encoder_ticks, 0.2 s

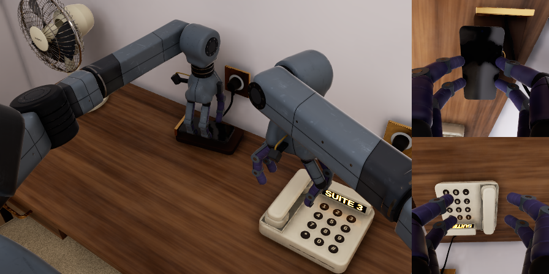R joints 96 30 -90 98 96 -92 -22, 640 -24 192, 0 0 -100, 0 100 0, 89, tips 22 -54 176, 22 54 176, -22 55 176, -22 -54 176. L joints 79 32 -72 38 -105 89 17, 808 323 86, 3 1 -100, 98 21 3, 51, tips 22 34 175, 22 -36 176, -22 -36 176, -22 38 176. Torso joints 557. Camera 28 -284 874, 60 47 -65, 59 -81 -4
3140,2387,1021,3162,3135,1004,1802,89,22,-54,176,22,54,176,-22,55,176,-22,-54,176,2952,2410,1225,2479,848,3057,2241,51,22,34,175,22,-36,176,-22,-36,176,-22,38,176,557

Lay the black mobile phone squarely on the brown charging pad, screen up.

3140,2387,1021,3163,3136,1004,1802,90,22,-54,176,22,55,176,-22,55,176,-22,-55,176,2951,2416,1225,2490,847,3054,2245,36,22,4,163,22,9,157,-22,9,157,-22,-9,156,557
